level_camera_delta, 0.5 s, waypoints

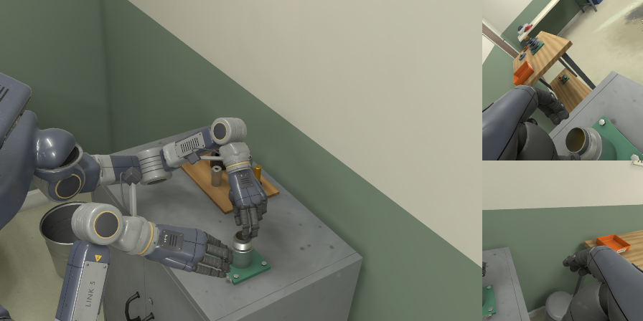R -33 802 823, 24 85 47, 97 -18 -17, 96, tips 15 -12 123, 21 106 124, 4 106 125, -13 107 122, -28 104 102. L 66 958 1080, 10 98 -14, -37 17 92, 47, tips 15 -16 124, 23 -78 126, 6 -78 125, -9 -41 64, -22 -40 58. Base. Camera 1079, 4 58 82, 100 -6 0

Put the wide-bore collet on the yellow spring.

R500500500500500500500 L503478573506492495503t500502500i500499500m500499500r500500503l500500501 B500500500
